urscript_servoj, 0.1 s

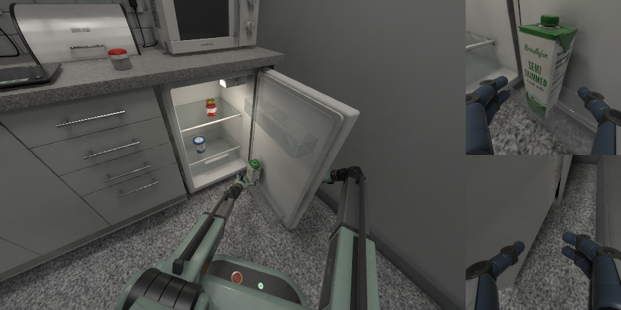R joints 19 80 265 47 -77 -2, 767 -237 333, 33 64 -69, 89 -46 0, 54, tips 0 -36 146, 12 35 147, -12 35 147. L joints 0 59 155 129 -18 -45, 764 108 241, 91 -24 -33, -25 -97 1, 102, tips 0 60 146, 12 -59 147, -12 -59 147. Torso joints 113. Camera 41 21 1090, 72 19 -67, 26 -97 0
servoj([0.3379, 1.3954, 0.265, 0.8198, -1.3526, -0.0337]) # right
rq_move(145) # right
set_thumb([0.000, -0.036, 0.146]) # right
set_index([0.012, 0.035, 0.147]) # right
set_middle([-0.012, 0.035, 0.147]) # right
servoj([-0.0071, 1.0236, 0.155, 2.2528, -0.3061, -0.7830]) # left
rq_move(48) # left
set_thumb([0.000, 0.060, 0.146]) # left
set_index([0.012, -0.059, 0.147]) # left
set_middle([-0.012, -0.059, 0.147]) # left
set_torso([0.113])

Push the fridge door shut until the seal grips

rq_move(144) # right
set_thumb([0.000, -0.037, 0.146]) # right
servoj([-0.0009, 1.0199, 0.142, 2.2481, -0.3135, -0.7818]) # left
